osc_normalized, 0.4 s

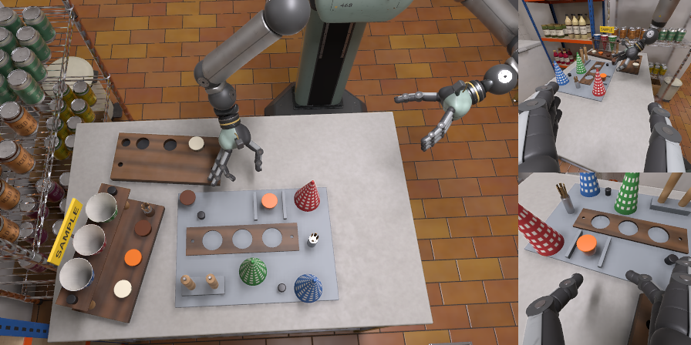R 569 -370 91, 67 23 -71, 35 -93 3, 63, tips 0 -42 145, 23 101 131, 0 39 147, -23 101 131. L 512 83 260, 29 -90 -34, -96 -27 -9, 126, tips 0 76 145, 23 -74 147, 0 -74 147, -23 -74 147. Base. Camera 1062 -355 1255, -39 2 -92, 4 100 1

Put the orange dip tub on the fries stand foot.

[0.288, 0.279, 0.002, 0.044, 0.012, 0.298, 0.00, 0.000, 0.000, 0.000, 0.000, 0.000, 0.000, 0.000, 0.000, 0.000, 0.000, 0.000, 0.000, 0.000, 0.000, 0.000, 0.000, 0.000, 0.000, -1.00, 0.000, 0.000, 0.000, 0.000, 0.000, 0.000, 0.000, 0.000, 0.000, 0.000, 0.000, 0.000, 0.000, 0.000, 0.000]
